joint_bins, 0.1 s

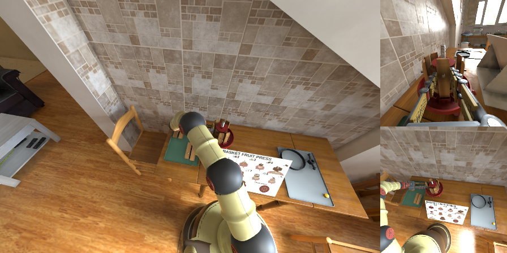R joints -32 59 18 68 -65 88 -33, 679 105 932, 19 -94 -27, -98 -20 1, 35. Torso joints 265. Base. Camera 55 203 1748, 61 5 -79, 9 -100 0

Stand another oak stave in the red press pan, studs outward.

128 129 128 127 128 128 128 49 128 128 128 128
